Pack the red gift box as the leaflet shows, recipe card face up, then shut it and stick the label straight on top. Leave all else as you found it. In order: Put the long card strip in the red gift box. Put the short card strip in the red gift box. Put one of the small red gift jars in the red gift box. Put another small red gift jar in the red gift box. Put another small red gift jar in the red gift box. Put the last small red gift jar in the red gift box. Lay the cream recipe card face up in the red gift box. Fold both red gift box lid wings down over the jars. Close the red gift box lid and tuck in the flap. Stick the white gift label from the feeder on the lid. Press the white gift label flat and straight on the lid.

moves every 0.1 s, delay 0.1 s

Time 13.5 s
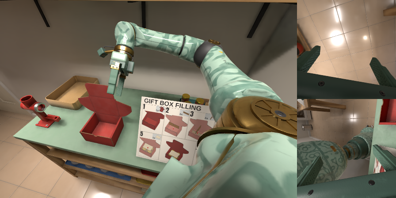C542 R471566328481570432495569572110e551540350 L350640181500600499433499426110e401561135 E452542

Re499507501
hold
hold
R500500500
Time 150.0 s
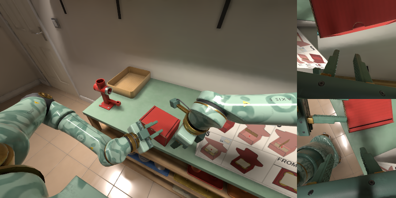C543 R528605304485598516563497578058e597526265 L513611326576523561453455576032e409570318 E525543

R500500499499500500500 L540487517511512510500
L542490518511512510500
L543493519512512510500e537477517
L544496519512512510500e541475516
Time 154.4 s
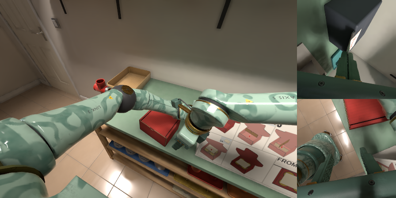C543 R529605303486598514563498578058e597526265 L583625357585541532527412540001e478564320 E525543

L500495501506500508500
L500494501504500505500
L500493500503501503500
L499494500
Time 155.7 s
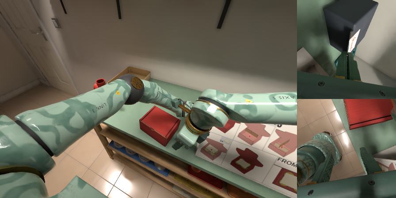C543 R529605303486598514563498578058e598526265 L583625358580549536537414534002e485555319 E525543

L502502498505501510500
L501502499504501507500
hold
hold
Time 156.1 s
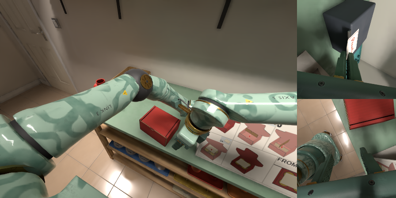C543 R529605303486598514563498578058e598526265 L583625358574554539545416530004e491549316 E525543

L502501498
L503501498500502502514
L502502497499502500500e494508504
L500502497497502496500
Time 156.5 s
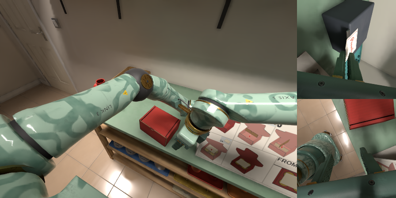C543 R529605303486598514563498578058e597526265 L584625358574555539546416529019e491549316 E525543

L500501498495502491500
L500499499494502487500
L498498501493502486500
L496498504493502486500
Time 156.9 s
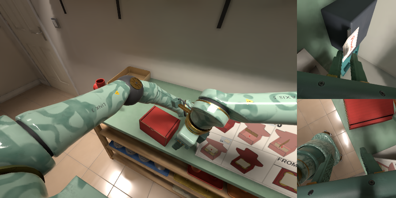C543 R529605303485598514563498578058e597526265 L584625358581548534538414533018e482558320 E525543

L496498504494501488500
L495499503496500491500
L496499501498500495500
hold
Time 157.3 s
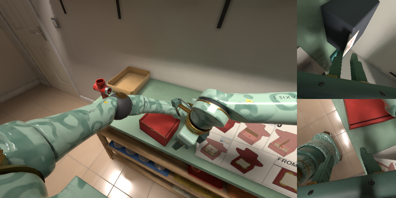C543 R529605303485598514563498578058e597526264 L582625360588537529524412540018e473574318 E525543

hold
hold
hold
hold
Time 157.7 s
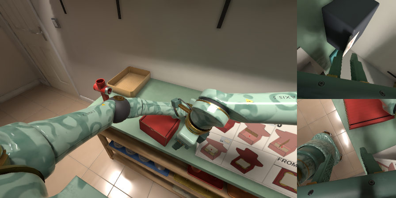C543 R529605303485598514563498578058e597526265 L581625360589536529523412541018e472576318 E525543

L500501501
L499502502
hold
hold
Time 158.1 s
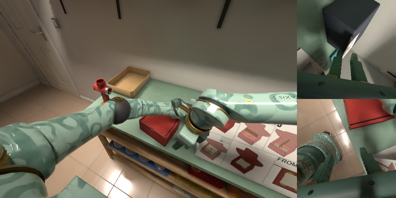C543 R529605303485598514563498578058e597526265 L581626360589536529523412541018e472577317 E525543

hold
L500499500500500500482
hold
hold
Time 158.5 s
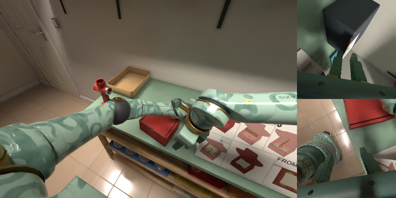C543 R529605303485598514563498578058e597526265 L581626360589536529523412541004e472577317 E525543

hold
hold
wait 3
L501498500
L502497499502500502500
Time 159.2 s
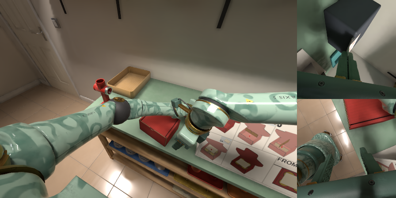C543 R529605303485598514563498578058e597526265 L581626360588537529523412541000e472577317 E525543

L502498499504500506500
L502498499505500508500
L501498500506500509500
L501498499506501509500
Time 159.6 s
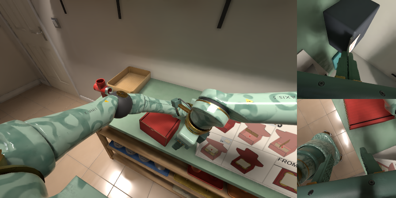C543 R529605303486598514563498578058e598526264 L582626360586541530529412539001e475570320 E525543

L500497501506500509500
L500497501504500506500
L500497501503500503500
hold
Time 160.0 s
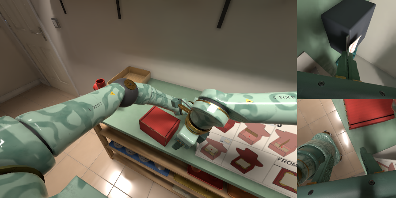C543 R529605303485598514563498578058e597526265 L581625360581548533538413533000e480559321 E525543

L500500500
R500499500500500500460
R500499499500500500460 L500497498
R500499499500500500460 L498492498
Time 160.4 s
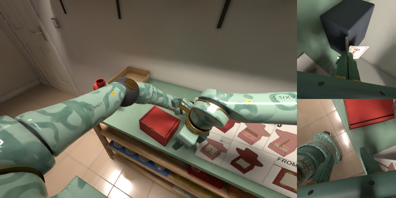C543 R529605303485598514563498578053e597526265 L582625360581548533539413532000e481559321 E525543

R500500500500500500478 L495485497499500498500
R500500500 L492480495497500495500
L484478492496500493500
L474478490496500492500
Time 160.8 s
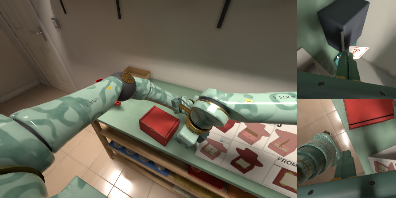C543 R529605303485598514563499578000e597526265 L580620359582546533536413534000e477554323 E525543

L464479489497501493500
L458479489498501494500e447491513
L453483490498501495500e448490510
L449488491e446491506
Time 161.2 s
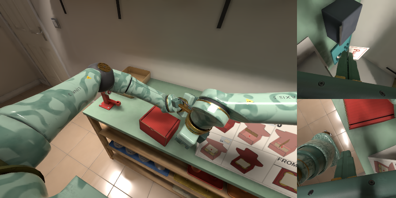C543 R529605303485598514563499578000e597526264 L566611355586540531527411538000e458550330 E525543

L447490490499501500500e447486502
R499499501 L448488488499500503500e452479499
R500501510502500502500 L447489485498501504500e454476496
R501504522504500505500 L447493484498502505500e453480492
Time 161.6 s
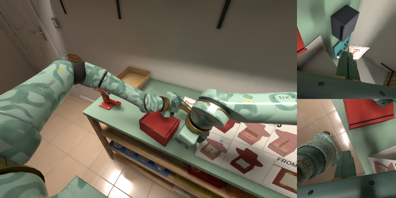C543 R529605304485598514563499578000e597526265 L545606351587540530527412539000e437544331 E525543

R502505539507500509500 L447498485498504504500e451487488
R501507547508500511500 L450503486498505503500e450499484
R501506544507500510500 L460508489499506500500e453516482
R500503536506500508500 L471509491500507497500e459530480
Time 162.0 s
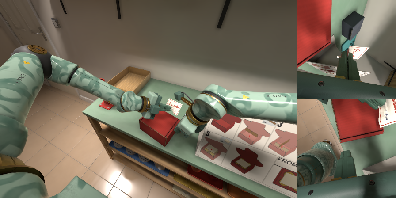C543 R529607318475594521563500578000e599533265 L523604345586545525533415540000e417538327 E525543

R500503530506500507500 L476511493500507495500e463539477
R500503528506501506500 L481511494501506495500e466545473
R500503525504501505500 L488512496501504495500
R499502522503501505500 L494511498501503495500
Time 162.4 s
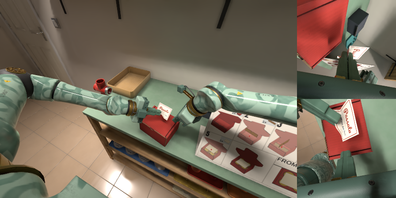C543 R530609331465589528563500578000e598541266 L512609342590540518532413537000e401553318 E525543

R499501515503500503500 L497508501
R500500506502500501500 L499503500500500498500
hold
R500499499
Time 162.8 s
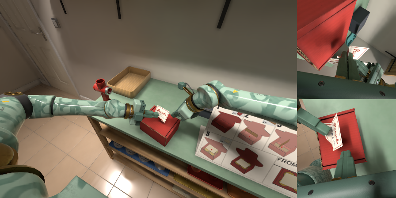C543 R529610338461587531563500578000e596544267 L510613342592536515529411535000e397566311 E525543

hold
L500499500
R499499499 L500500500
R497499496 L500503501
R494500493 L500506501
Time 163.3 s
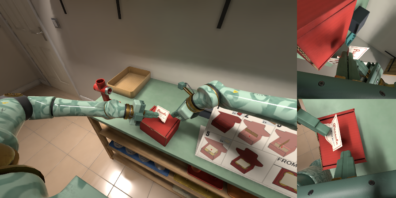C543 R529610338461587531563500578000e596544267 L510613342592536516529411535000e397566310 E525543

R491501490 L499510501
R487502491500499500500 L499511502
R484503497 L499509501
R481503505 L499506501501499500500
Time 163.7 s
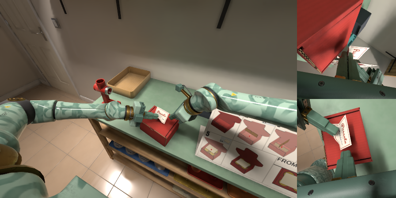C543 R525610335461587531563500578000e596544267 L510617343592536515529411535000e397571309 E525543

R480502512
R480501514
R484502514
R490502511
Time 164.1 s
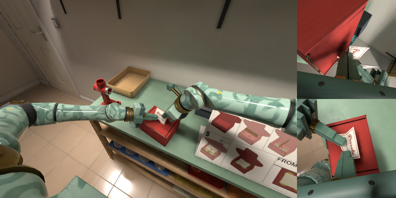C543 R517611339461587531562500578000e588545272 L510618343592536516529411535000e398572308 E525543

R497504508 L500500499
R502505506
R505507505 L500501499
R504508504 L500501500
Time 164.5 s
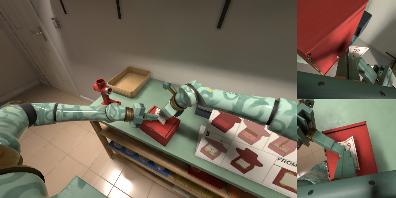C543 R515613342461587531562500578000e583548274 L510618343592536517529411535000e398572308 E525543

R504509504 L500501500
R503509504 L500501500
R503507503
R502505502
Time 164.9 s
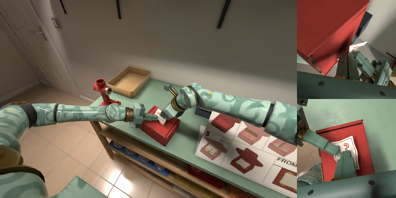C543 R517617345461587531562500578000e583550274 L510619343592536516529411535000e398573308 E525543

L500500499
R501501500 L500500499
hold
hold
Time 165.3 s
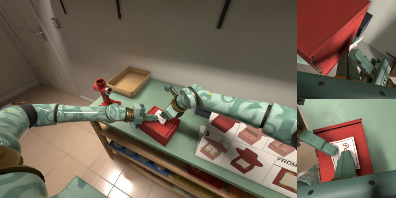C543 R518618345461587531562500578000e582551274 L510620343592536517529411535000e398573308 E525543

hold
hold
hold
hold
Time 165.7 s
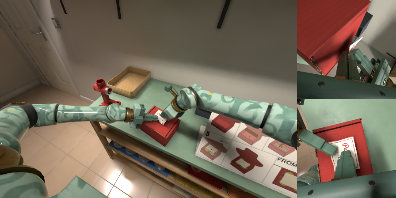C543 R518618345461587531562500578000e582551273 L510620343592536516529411535000e398573308 E525543

R501503501 L500500500
R502506502
R502508502 L500501499
R502508501500501500500 L500501499
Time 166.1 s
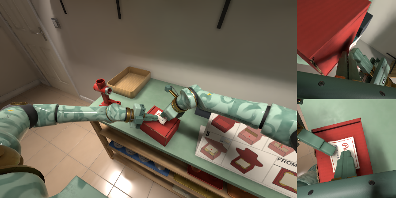C543 R518620346461587531562500578000e582552274 L510620343592536517529411535000e398573308 E525543

R501507501 L500501499
R501506500
R500505500 L500500499
R501505500
